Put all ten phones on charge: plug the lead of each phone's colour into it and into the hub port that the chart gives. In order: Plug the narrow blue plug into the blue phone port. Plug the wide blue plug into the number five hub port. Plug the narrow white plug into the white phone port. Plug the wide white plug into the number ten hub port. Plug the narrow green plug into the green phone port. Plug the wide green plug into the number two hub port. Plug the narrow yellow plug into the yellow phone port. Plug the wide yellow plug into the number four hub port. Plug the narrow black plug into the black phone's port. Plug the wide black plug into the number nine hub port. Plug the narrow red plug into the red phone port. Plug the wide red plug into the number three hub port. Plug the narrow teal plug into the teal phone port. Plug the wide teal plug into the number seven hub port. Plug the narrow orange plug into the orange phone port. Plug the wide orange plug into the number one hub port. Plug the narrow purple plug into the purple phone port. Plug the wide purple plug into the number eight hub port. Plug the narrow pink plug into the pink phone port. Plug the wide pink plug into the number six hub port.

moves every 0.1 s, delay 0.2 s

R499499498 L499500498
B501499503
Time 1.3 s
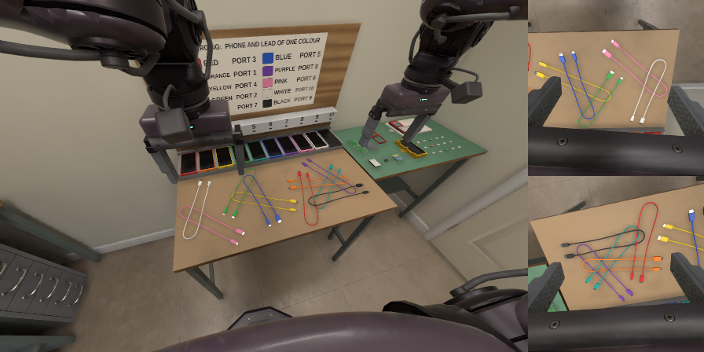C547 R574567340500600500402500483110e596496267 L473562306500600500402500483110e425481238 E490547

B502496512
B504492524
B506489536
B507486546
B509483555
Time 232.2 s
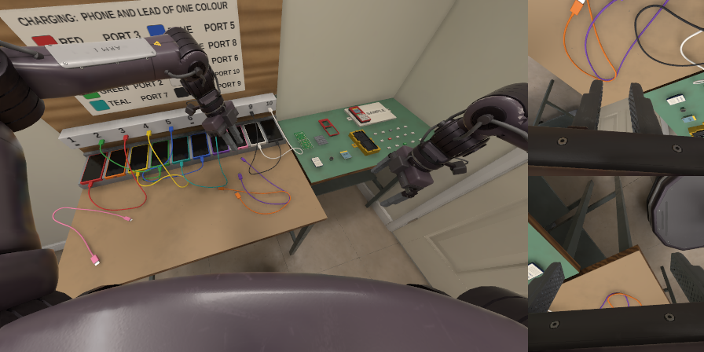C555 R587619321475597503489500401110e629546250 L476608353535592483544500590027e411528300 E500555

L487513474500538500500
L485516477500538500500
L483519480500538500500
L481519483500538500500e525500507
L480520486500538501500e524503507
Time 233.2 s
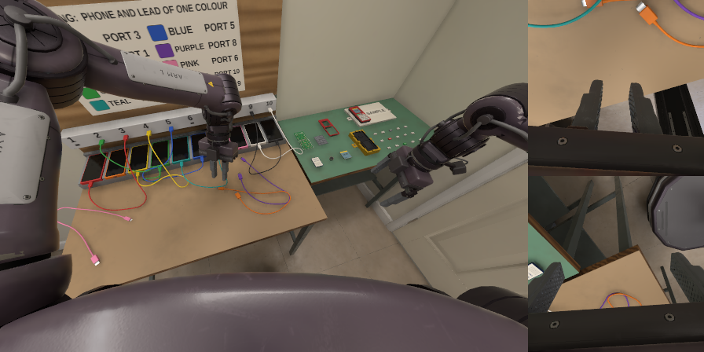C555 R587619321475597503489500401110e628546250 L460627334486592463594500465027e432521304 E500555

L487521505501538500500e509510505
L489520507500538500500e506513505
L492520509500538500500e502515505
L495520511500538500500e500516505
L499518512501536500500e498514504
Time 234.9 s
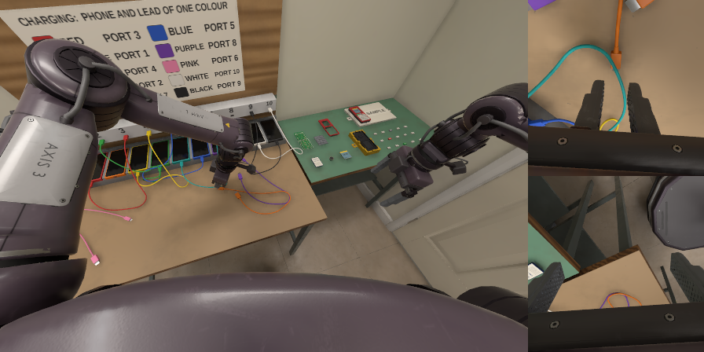C555 R587619321475597503489500401110e628546250 L453648343461592505486500401024e435534308 E500555

L517507498500497500497
L521510498500496500500
L520511498500495499500
L515512498501496499500
L509513498501497500496
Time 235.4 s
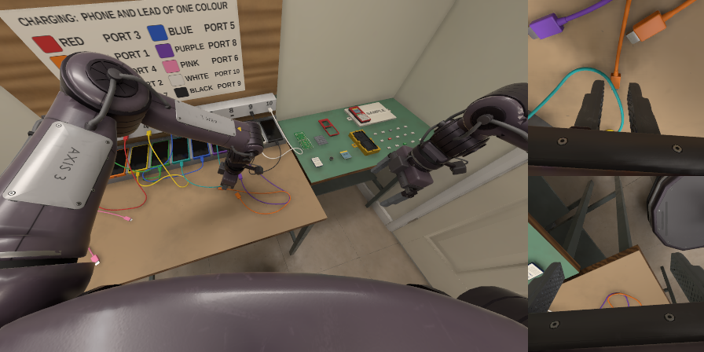C555 R587619321475597503489500401110e628546250 L460652343461592503490499400024e440538309 E500555

L501514499500498500500
L492512499
L488506500
L487502500
L486499500e486503500
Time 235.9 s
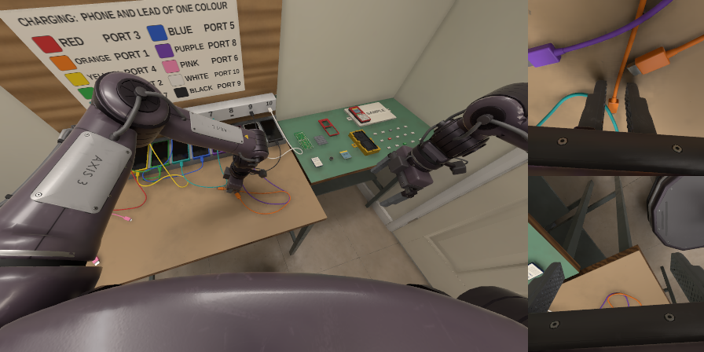C555 R587619321475597503489500401110e628546250 L462659343461592502495500400019e444544310 E500555

L486499499e484504500
L486500499
L487500500
L492500500
L496500499
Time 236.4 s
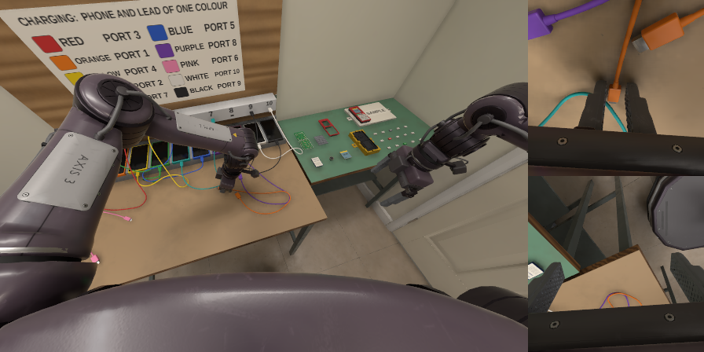C555 R587618321475597503489500401110e629546250 L455659343461592502495500400019e438545310 E500555

hold
L499500499
L499500499500500500481
hold
hold
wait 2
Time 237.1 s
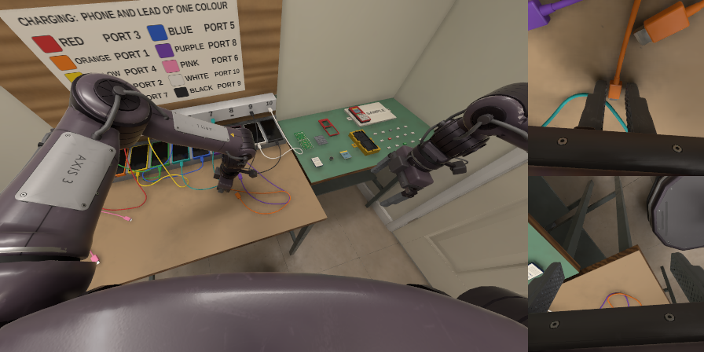C555 R587619321475597503489500401110e628546250 L453659343461592502494500400015e436545310 E500555

hold
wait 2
L508495498
L516488497500498500500
L516480497500492500500
L512475496500486500500
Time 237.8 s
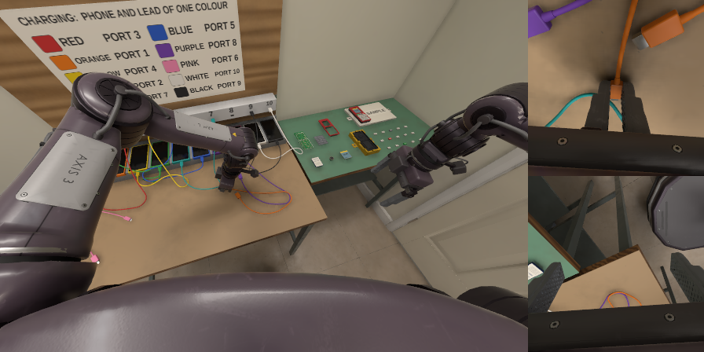C555 R587618321475597503489500401110e629546250 L456658343461592502495500400011e438544310 E500555

L504472494500477501500
L497471491499470503500e510490499
L493474487498465504500e514481497
L492476485498463505500e517482497
L494477483496463506500e515485496
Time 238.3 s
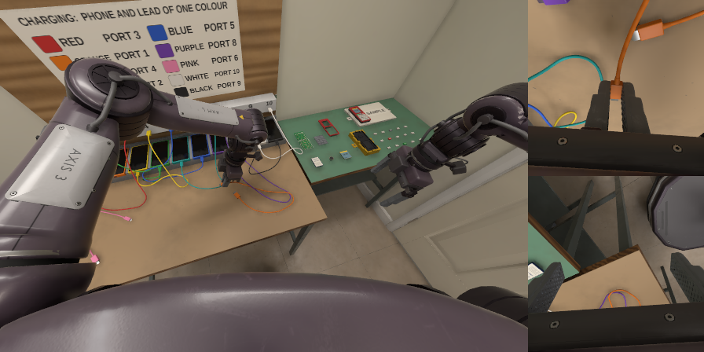C555 R587619321475597503489500401110e628546250 L460644340461591485535500406011e441540309 E500555

L498478483495463505500e512490497
L502479485495462504500e509490497
L506479486494462503500e505492498
L510476485493463502500e496493498
L513473483493463501500e484490497
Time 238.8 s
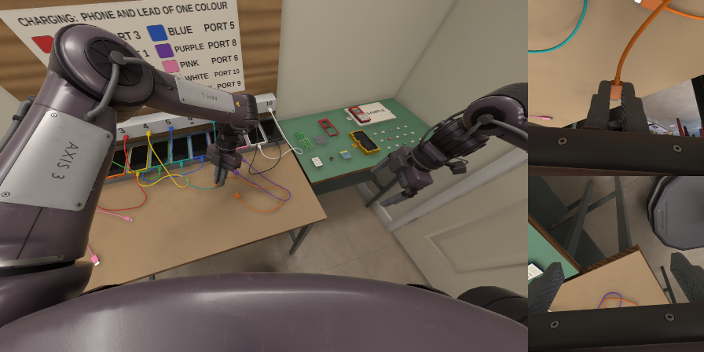C555 R587619321475597503489500401110e628546250 L459632332475585453589500454011e446530307 E500555

L515468478492462501500e467486494
L516463473491462499500e448487490
L516459469490464497500e433492483
L516456467490466496500e423504475
L517450471491466495500
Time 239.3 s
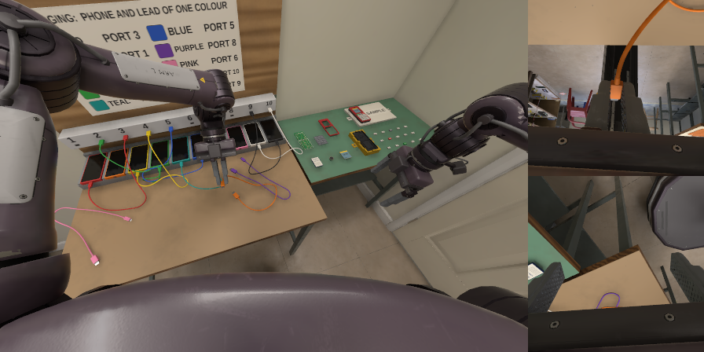C555 R587619321475597503489500401110e628546250 L468614321516576437597500524011e428523303 E500555

L518444477492465494500
L516440487493467494500
L515439497494470494500
L515439505495474493500
L514439510497477493500e482508477
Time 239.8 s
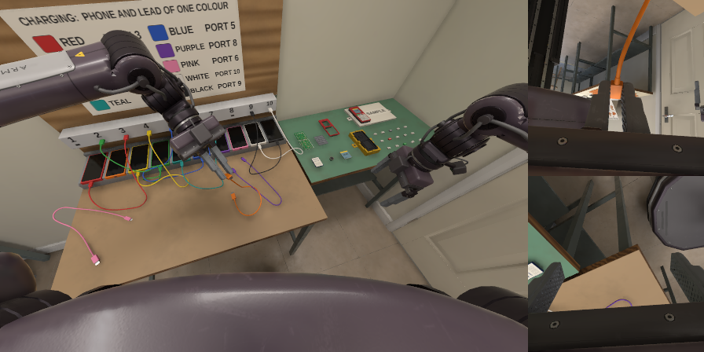C555 R587619321475597503489500401110e629546250 L478584310560563451563500578011e389533284 E500555

L512439513498478494500
L509439515498478494500
L506440516498478493500
L504441516499479493500
L502442515500481494500e500492496
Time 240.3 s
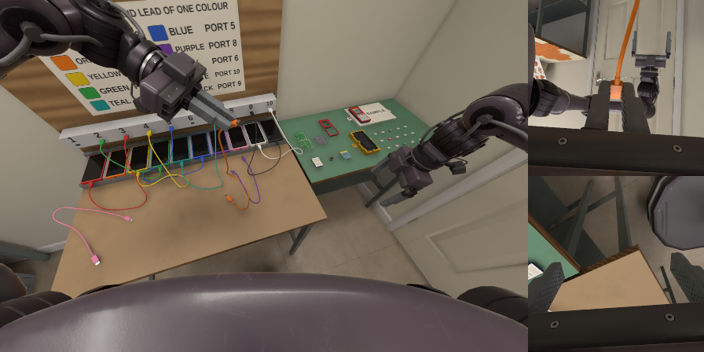C555 R587619322475597503489500401110e629546250 L484551317582553480523500597011e378538272 E500555

L500444514500484495500e503486499
L500449510500489497500
L500455505500493498500
L499462502
L499466500
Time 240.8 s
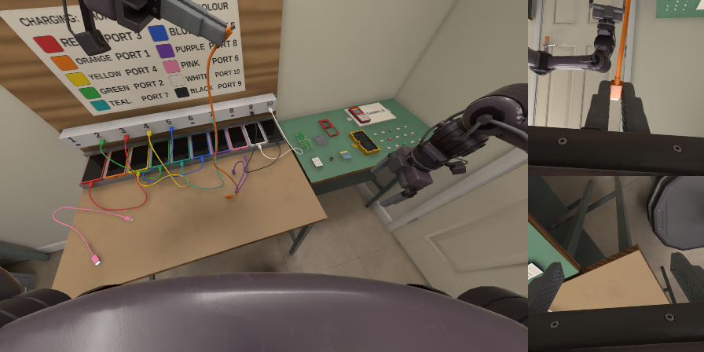C555 R587619322475597503489500401110e629546250 L485521325589546505494500600011e379533270 E500555

L499470498
L500474498
L500484498
hold
L499499499
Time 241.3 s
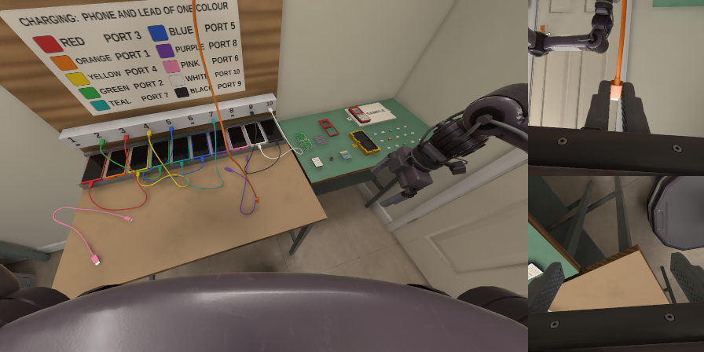C555 R587619322475597503489500401110e629546250 L485504325589545507493500600011e384524274 E500555

hold
hold
hold
hold
hold
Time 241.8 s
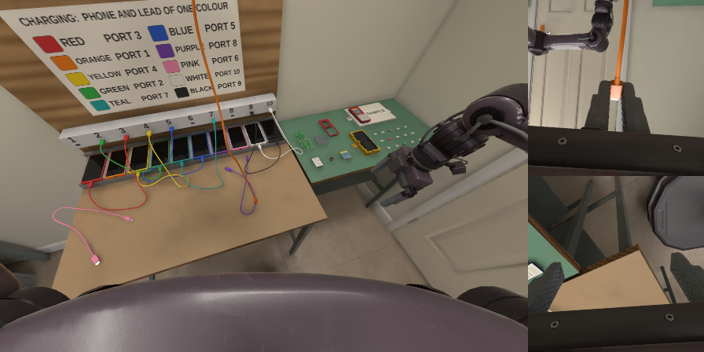C555 R587619322475597503489500401110e629546250 L485504325589545507493500600011e384523274 E500555

hold
hold
hold
hold
hold
